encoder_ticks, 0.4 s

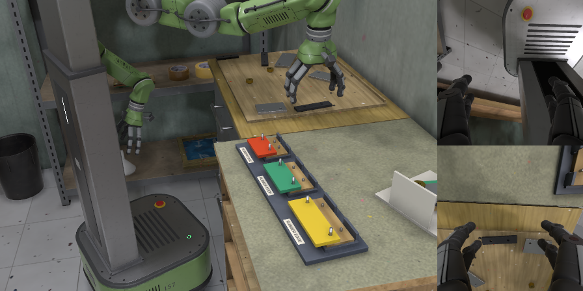R joints 57 -4 75 38 125 145 -95, 338 -563 958, 2 7 -100, -95 32 0, 112, tips 19 -67 147, 18 61 147, -18 59 147, -18 -62 147. L joints -6 -33 16 62 159 83 -109, 59 189 552, -42 0 -91, 0 -100 0, 126, tips 18 74 147, 18 -74 147, -18 -74 147, -18 74 147. Torso joints 748. Base. Camera -452 -1395 1465, 44 74 -50, 84 -53 -5
2692,1997,2903,2484,3474,3703,968,112,19,-67,147,18,61,147,-18,59,147,-18,-62,147,1981,1676,2225,2756,3854,2990,804,126,18,74,147,18,-74,147,-18,-74,147,-18,74,147,748,0,0,2048

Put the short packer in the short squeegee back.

2496,1881,2941,2593,3464,3768,1135,92,19,-56,147,18,53,147,-18,53,147,-18,-53,147,1982,1677,2224,2754,3855,2988,804,126,18,74,147,18,-74,147,-18,-74,147,-18,74,147,748,0,0,2048
